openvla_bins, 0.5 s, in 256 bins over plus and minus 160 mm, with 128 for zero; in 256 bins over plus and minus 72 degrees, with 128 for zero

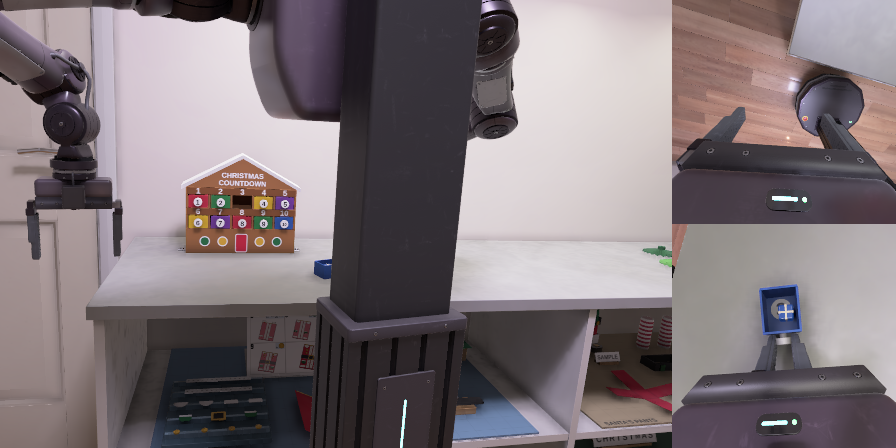R 21 104 1284, -43 90 -7, -54 -20 82, 20. L -433 43 871, -6 98 20, 93 -2 38, 110. Base. Camera 372, 6 -98 -20

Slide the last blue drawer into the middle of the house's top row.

119 92 123 127 139 130 28 128 128 128 128 128 128 255 128 128 128
